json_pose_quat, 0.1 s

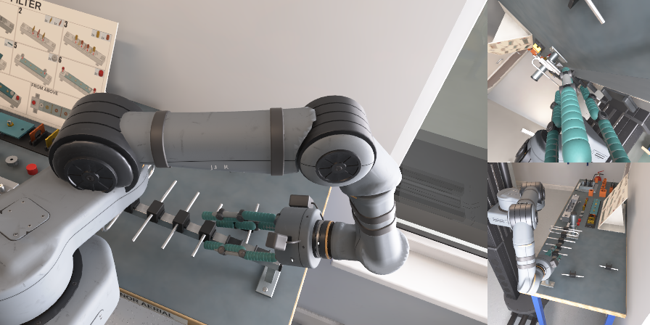R 348 -145 953, -1 92 -39, 1 -39 -92, 50. Base. Camera -102 -303 1586, 70 19 -69, 37 -92 11
{"arm": {"position": [0.348, -0.145, 0.953], "rotation": [0.553, -0.833, -0.007, 0.003], "gripper": 0.050}, "base": [0.000, 0.000, 0.000]}

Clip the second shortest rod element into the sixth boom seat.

{"arm": {"position": [0.353, -0.160, 0.968], "rotation": [0.523, -0.848, 0.073, 0.052]}}
